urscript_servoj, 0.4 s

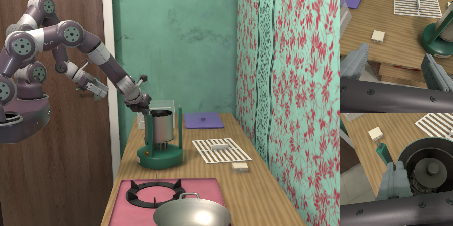R joints -22 32 35 76 96 32 52, 539 128 218, 33 69 -64, 90 -43 0, 3. L joints 54 -9 42 135 120 48 9, 349 338 269, 82 1 -58, -2 -100 -5, 94. Torso joints 784. Base. Camera 540 -1498 602, 6 97 -24, 100 -7 -2
servoj([-0.3802, 0.5529, 0.6024, 1.3287, 1.6787, 0.5514, 0.9156]) # right
rq_move(247) # right
servoj([0.9385, -0.1600, 0.7412, 2.3580, 2.0868, 0.8430, 0.1528]) # left
rq_move(0) # left
set_torso([0.784])
set_base([0.000, 0.000, 0.0000])

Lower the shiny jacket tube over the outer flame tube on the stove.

servoj([-0.3828, 0.5501, 0.6041, 1.3309, 1.6817, 0.5495, 0.9138]) # right
rq_move(255) # right
servoj([0.9389, -0.1605, 0.7403, 2.3585, 2.0859, 0.8428, 0.1536]) # left
set_base([0.000, 0.000, -0.0002])
